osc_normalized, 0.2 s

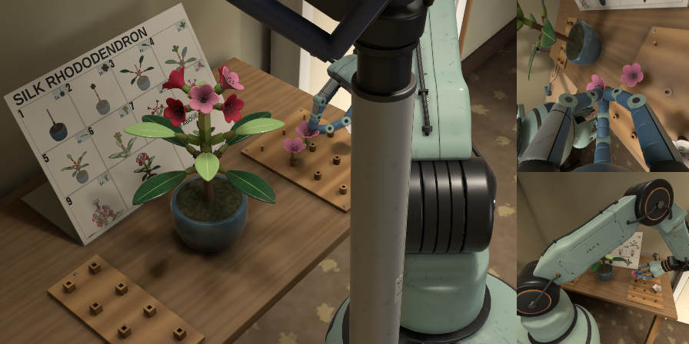R 372 -268 127, 13 77 -63, -11 -62 -78, 0, tips 0 -8 146, 6 5 146, -6 5 145. Base. Camera -293 659 1016, 49 -56 -66, -75 -66 0

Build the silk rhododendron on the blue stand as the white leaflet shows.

[0.184, 0.134, 0.260, -0.053, 0.036, 0.060, 1.00, 0.000, 0.000, 0.000, 0.008, 0.005, 0.003, 0.009, 0.010, -0.009, 0.000, 0.000, 0.000]
